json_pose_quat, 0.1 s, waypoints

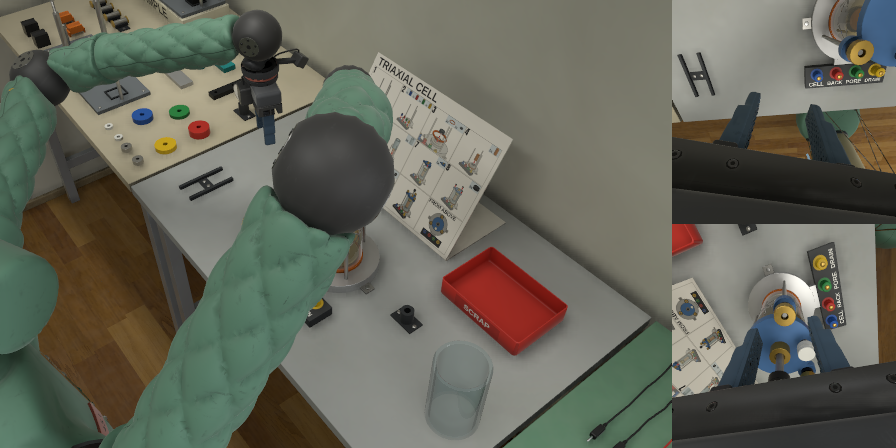R 726 55 281, 0 0 -100, -99 16 0, 48. L 705 277 296, -1 0 -100, -36 -93 0, 48. Base. Camera 82 -666 1151, 46 54 -71, 76 -65 -1
{"right": {"position": [0.726, 0.055, 0.281], "rotation": [0.001, 0.650, -0.760, 0.000], "gripper": 0.048}, "left": {"position": [0.705, 0.277, 0.296], "rotation": [0.000, 0.983, -0.184, -0.003], "gripper": 0.048}, "base": [0.000, 0.000, 0.000]}

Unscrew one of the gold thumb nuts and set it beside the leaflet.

{"right": {"position": [0.725, 0.056, 0.265], "rotation": [0.002, 0.592, -0.806, 0.000]}, "left": {"position": [0.705, 0.278, 0.296]}}
